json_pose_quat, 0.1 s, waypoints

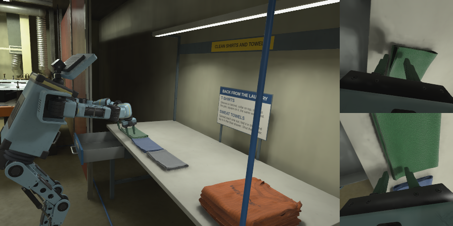R 645 -18 843, 21 -1 -98, 97 -10 21, 44. L 663 198 843, 21 -2 -98, 97 -10 21, 43. Base. Camera -191 -1679 1404, 58 79 -20, 81 -58 6
{"right": {"position": [0.645, -0.018, 0.843], "rotation": [0.074, 0.738, 0.667, 0.072], "gripper": 0.044}, "left": {"position": [0.663, 0.198, 0.843], "rotation": [0.079, 0.737, 0.667, 0.073], "gripper": 0.043}, "base": [0.000, 0.000, 0.000]}

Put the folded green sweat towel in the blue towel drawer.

{"right": {"position": [0.645, -0.018, 0.823], "rotation": [0.074, 0.737, 0.667, 0.073]}, "left": {"position": [0.663, 0.198, 0.824], "rotation": [0.080, 0.737, 0.667, 0.073]}}
